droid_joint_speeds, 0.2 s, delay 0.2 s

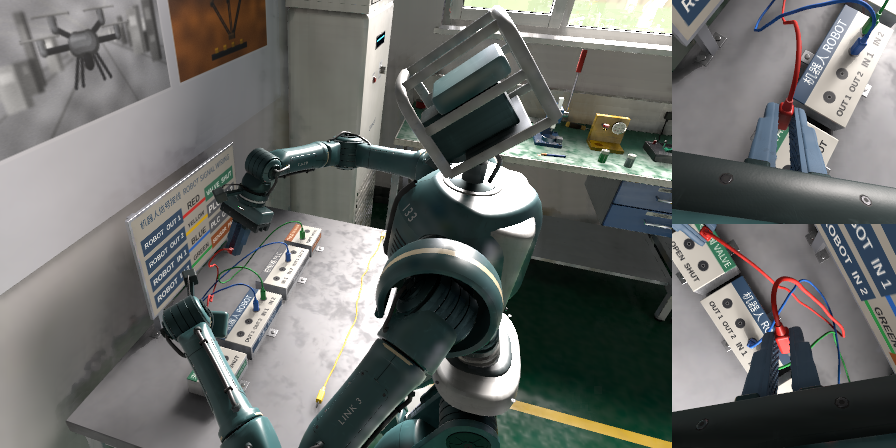R joints 82 22 -76 95 -105 80 -2, 509 8 1020, 26 30 -92, 93 -32 16, 12. L joints 36 48 -35 106 78 -70 144, 495 176 933, 29 -57 -77, -93 -35 -9, 12. Torso joints 410. Base. Camera 74 714 1624, 22 -81 -55, -95 -29 5

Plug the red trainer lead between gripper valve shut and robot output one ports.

[-0.39, 0.05, 0.03, 0.30, -0.56, -0.61, 0.49, 1.00, -0.40, 0.13, 0.27, 0.10, 0.32, 0.37, -0.17, 1.00, 0.000, 0.000, 0.000, 0.00]
